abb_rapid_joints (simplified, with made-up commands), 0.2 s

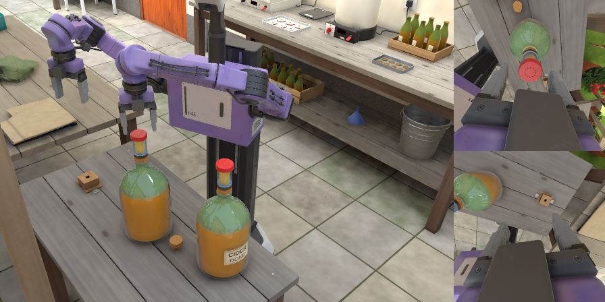R joints 152 46 54 86 -1 -136 76, 466 -293 1157, 0 0 -100, 13 -99 0, 80. L joints 128 4 82 66 83 125 -120, 469 -45 1116, 1 0 -100, 65 -76 1, 73. Torso joints 652. Base. Camera 1377 659 1808, -75 -34 -57, -43 90 2
T_ROB_R: MoveAbsJ [152.3,46.5,54.2,86.1,-1.0,-135.8,75.5], v10, fine, tool0;
T_ROB_R: g_MoveTo 79.7;
T_ROB_L: MoveAbsJ [128.2,4.0,82.1,66.5,83.0,124.9,-119.9], v10, fine, tool0;
T_ROB_L: g_MoveTo 73.3;
Set_torso [652.1];
Set_base [0.0,0.0,0.0];

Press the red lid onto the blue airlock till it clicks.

T_ROB_R: MoveAbsJ [152.2,46.4,54.2,86.1,-1.0,-135.8,75.5], v10, fine, tool0;
T_ROB_L: MoveAbsJ [131.2,8.3,79.1,65.5,82.7,128.9,-127.9], v300, fine, tool0;
T_ROB_L: g_MoveTo 76.0;
Set_base [-0.1,0.0,0.0];
